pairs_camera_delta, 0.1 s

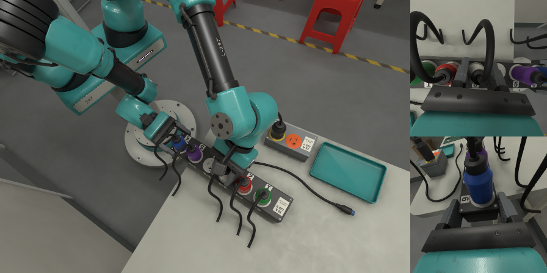R -80 19 700, 82 56 -12, -57 78 -26, 70. L 48 96 582, -28 77 58, -74 -56 38, 37. Camera 671, -15 -41 -90

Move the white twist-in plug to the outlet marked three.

R: position x=+0 y=+0 z=+0 rotation rx=-0.1 ry=-0.1 rz=-0.2 grip=-14 | L: position x=+0 y=-2 z=-3 rotation rx=+0.1 ry=+0.2 rz=+0.4 grip=+15
